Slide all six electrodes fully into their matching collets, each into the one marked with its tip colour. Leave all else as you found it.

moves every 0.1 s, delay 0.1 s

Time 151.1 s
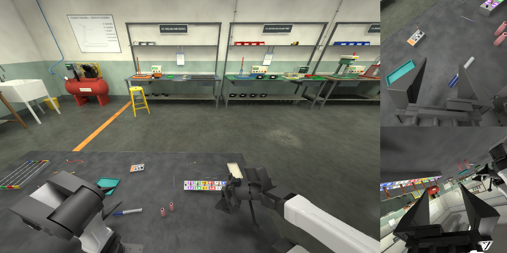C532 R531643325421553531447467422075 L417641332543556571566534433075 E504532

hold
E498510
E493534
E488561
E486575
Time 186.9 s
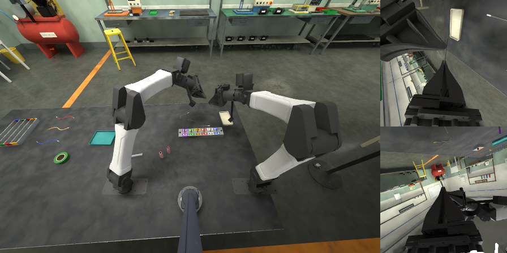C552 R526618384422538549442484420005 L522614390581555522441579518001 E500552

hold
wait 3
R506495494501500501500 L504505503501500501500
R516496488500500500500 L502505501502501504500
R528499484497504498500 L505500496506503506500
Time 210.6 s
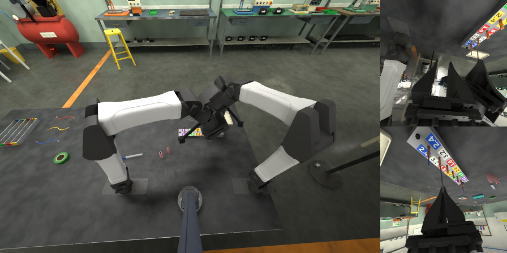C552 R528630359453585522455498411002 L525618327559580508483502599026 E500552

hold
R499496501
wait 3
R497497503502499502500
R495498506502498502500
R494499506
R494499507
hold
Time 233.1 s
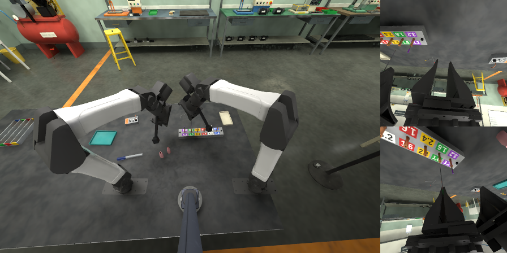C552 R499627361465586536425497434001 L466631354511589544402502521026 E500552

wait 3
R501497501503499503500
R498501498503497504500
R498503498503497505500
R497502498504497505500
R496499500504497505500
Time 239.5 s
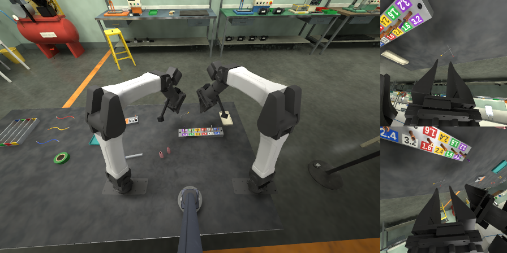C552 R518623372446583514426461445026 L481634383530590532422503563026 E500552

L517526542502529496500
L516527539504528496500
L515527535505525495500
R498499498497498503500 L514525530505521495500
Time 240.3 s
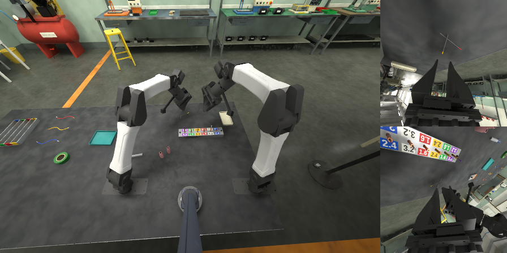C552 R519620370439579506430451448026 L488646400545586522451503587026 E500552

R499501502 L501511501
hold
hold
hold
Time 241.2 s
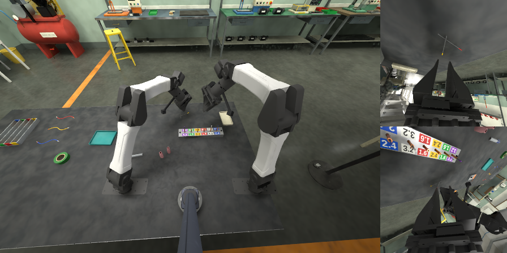C552 R519620370439579506430451448026 L489650400546586522453503588023 E500552

L506540496499497502500
L506535500
L504529503
L502525504
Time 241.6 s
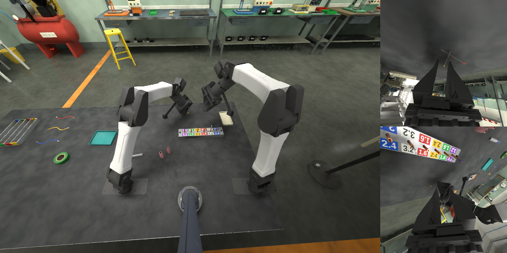C552 R519620370439579506430451448026 L490658398545586522452503588023 E500552

L501521501
hold
hold
L501518501500500501477
hold
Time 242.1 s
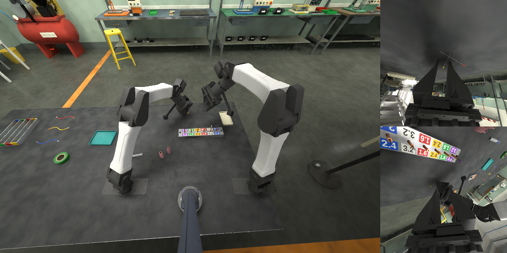C552 R519620370439579506430451448026 L491658399545586523451502587004 E500552

L500518499499500501500
hold
hold
hold
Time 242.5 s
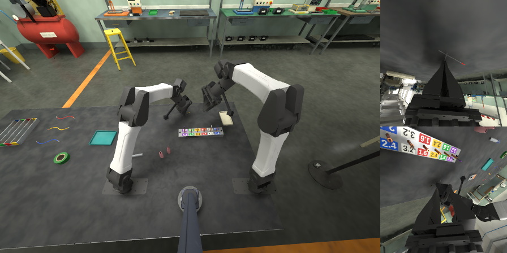C552 R519620370439579506430451448026 L491658400546585524451502587001 E500552

hold
L500495499500500501500
L502472501502499499500
R499498504496501504500 L507450494501499494500
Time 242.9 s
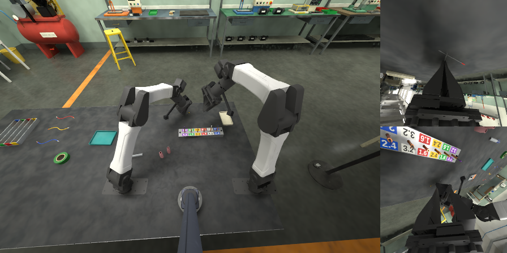C552 R519620370439579506430451448026 L491658400546586524451502587001 E500552

R500494506494504507500 L513429488501499488500
R500488512490506513500 L522417485504499480500
R501483516487508518500 L529412484507500474500
R501479519485508522500 L532421479508500470500
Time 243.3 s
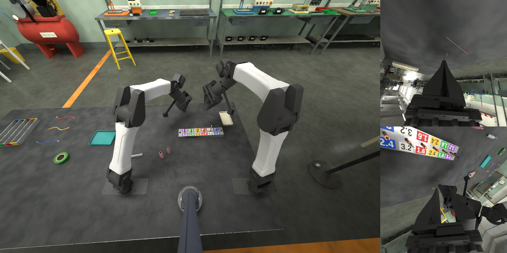C552 R520618372434575505432444453026 L493642397554580527450505586001 E500552

R501477519484508524500 L531439473505501470500
R501475517483508526500 L530454468503503471500
R499475516483507526500 L528460466502504472500
R494481514484506525500 L526460467503505473500
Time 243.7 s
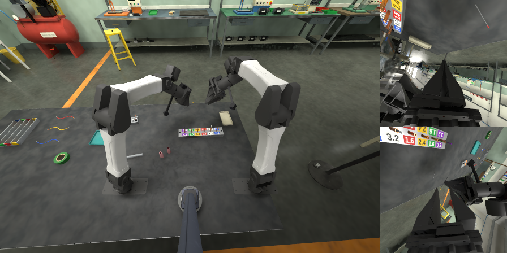C552 R522613379421561504442427465026 L499629389571564529452514587001 E500552

R488488512487505522500 L522457468504506475500
R481490506492503516500 L519456473505506477500
R477489501498501510500 L516460477505506481500
R481491499500500506500 L514468481504505485500
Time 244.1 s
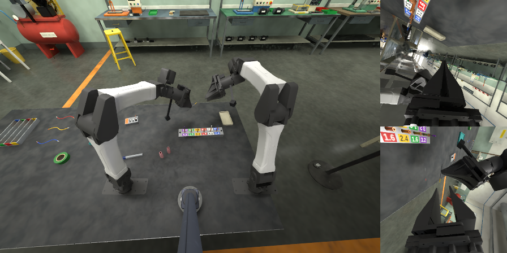C552 R519610382413549503452416474026 L502621380583549527459521589001 E500552

R485491497 L511477485503504489500
L509484488
R495490497
L505489494501502496500
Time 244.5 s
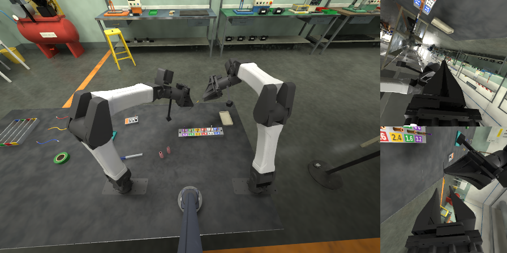C552 R516610382412548503453415474026 L504617378587543526462523590001 E500552

hold
hold
L503490495
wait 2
R491493495501499504500
R484497494500499504500
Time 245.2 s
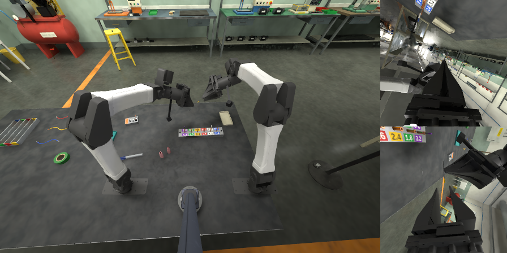C552 R516610382412547503454415474026 L504617377587543525462524590001 E500552

R475502494500500504500
R469505495500500503500
R471505498
R477503502502501502500
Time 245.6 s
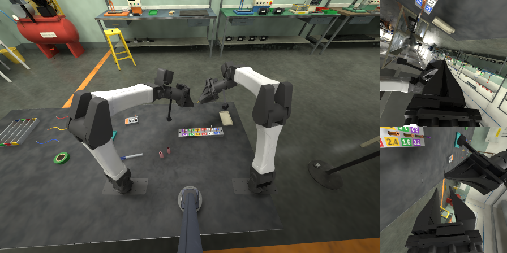C552 R509615380411546500455414477026 L504617377587543525462524590001 E500552

R486499505
hold
hold
R498498501
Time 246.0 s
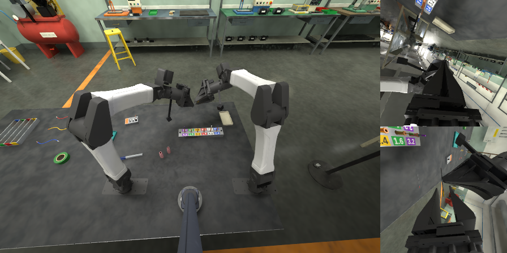C552 R506615381410544501457413476026 L504617377587543525462524590001 E500552

hold
R499499499501501499474
hold
hold
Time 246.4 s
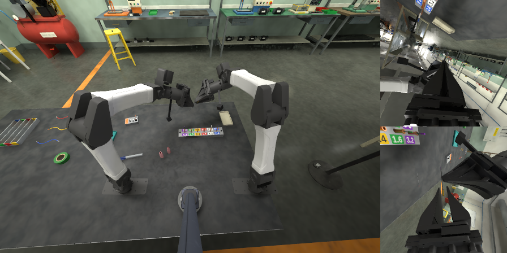C552 R506615382410544502456413476002 L504617377587543525462524590001 E500552

hold
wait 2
L503491496502502497525
hold
hold
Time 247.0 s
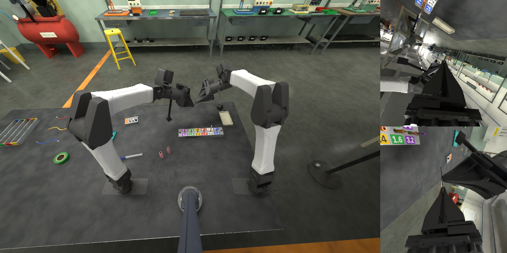C552 R506615382410544502456413476001 L504617377587542525463524590023 E500552

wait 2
L502492495
R502498501501501498500 L495493493500501499500
R507499504501501496500 L481494490499500500500
R506496501505500493500 L472496485496496503500
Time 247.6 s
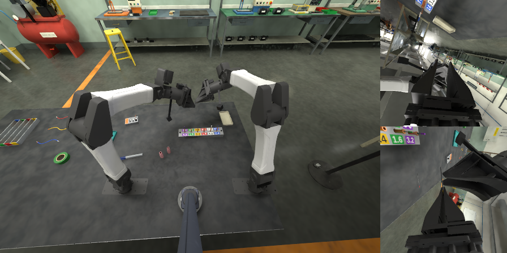C552 R506615382411545502456413477001 L504617377587542525463524590026 E500552

R499488491510498488500 L469501478491492507500
R493490480514496482500 L471507476487487511500
R491496470515496477500 L476515475484484514500
R491498465516495474500 L478522477482481516500
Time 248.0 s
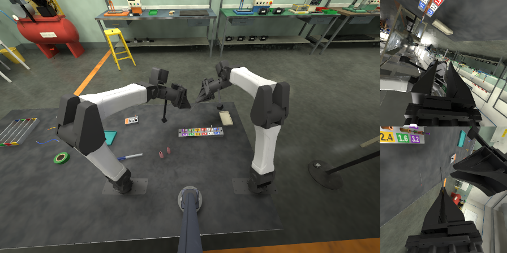C552 R505615379416555503447421470001 L497615373583548529455527585026 E500552

R497500468518496473500 L479527477482479517500
R505507474518498473500 L480527477482479518500
R511513479517499472500 L479523478484478518500
R513515483518499473500 L477518480487477518500
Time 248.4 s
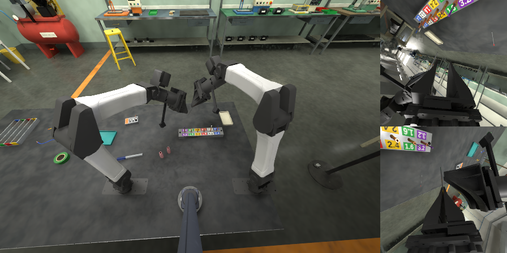C552 R501614369429570509434439455001 L493622368570564533438531572026 E500552

R513513488521499474500 L475513481489476518500
R514511489522498475500 L474508482491476518500
R515509490523498476500 L473505483493476518500
R517508492524498477500 L471503484494476518500
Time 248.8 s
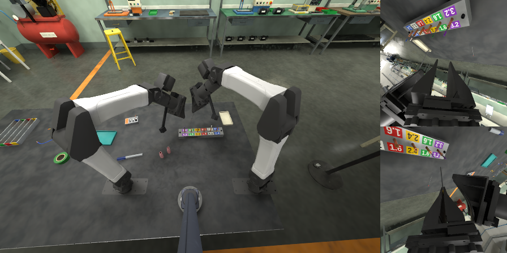C552 R503618364446582519425463445001 L488627363552577537421526556026 E500552

R518508493524499478500 L470501484496475518500
R517510495522499481500 L470498485498476518500
R515512499519500485500 L471495486500478517500
R512512504516500489500 L473493489501481515500
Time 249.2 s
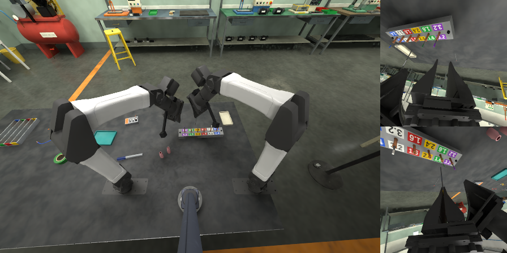C552 R506622359461587531422487439001 L481630358530586541409513539026 E500552

R508510507 L477491492502484512500
R504506508 L482490495502488508500
hold
hold
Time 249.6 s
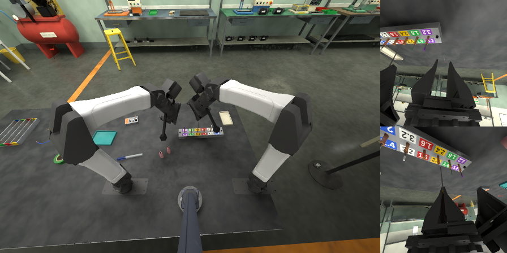C552 R508627360467587537421496439001 L476630356516589543404504528026 E500552

R499494504 L497489500503497501500
hold
hold
hold
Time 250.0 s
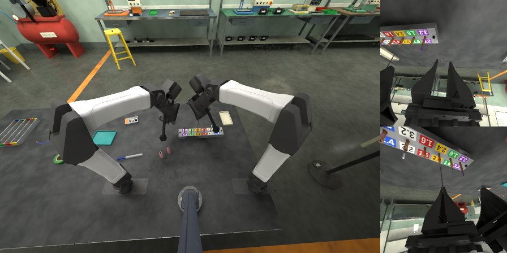C552 R508627361467586538421497439001 L475630356514589544404502527026 E500552

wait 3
R502498500503501502500
R503501501504503503500
R503504500504504504500
R503503501504504504500
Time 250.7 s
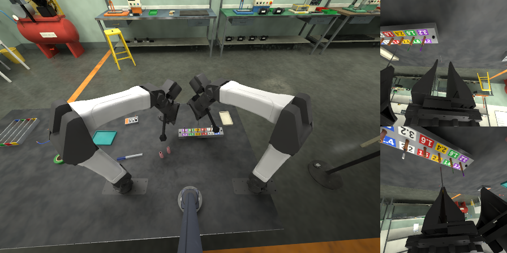C552 R509628360467586539421497439001 L475630356514589544404502526026 E500552

hold
R499496504
hold
hold
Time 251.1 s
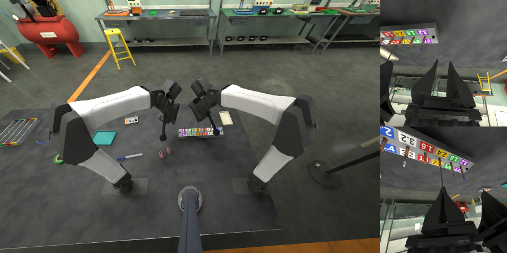C552 R509630360466585540420496441001 L475630356514589544404502526026 E500552

hold
R501495502
R501495502503502501500
hold
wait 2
